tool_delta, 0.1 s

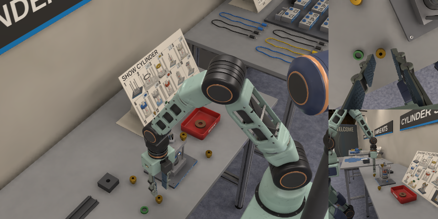R -26 1211 931, 1 100 1, 76 -2 65, 37. Camera 1289, -1 67 74, 100 1 0

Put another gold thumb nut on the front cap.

R497493513501500472500
